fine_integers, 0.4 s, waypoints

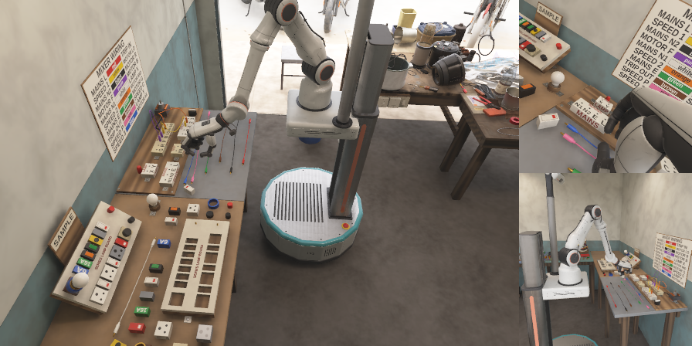R 575 314 87, 23 17 -96, 96 14 26, 8, tips 24 46 155, 25 88 156, 9 62 105, -14 57 94, -30 55 85. Base. Camera 201 1439 1132, 6 -70 -71, -100 -8 0
57475,31437,8663,19690,23185,4304,783,2442,4561,15475,2532,8779,15639,872,6169,10546,-1382,5708,9364,-3021,5533,8467,0,0,0

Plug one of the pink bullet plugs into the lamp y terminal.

56863,34378,6447,24861,20536,4829,754,2426,4506,15499,2487,8784,15613,870,6208,10568,-1386,5716,9360,-2986,5583,8443,-4,4,0
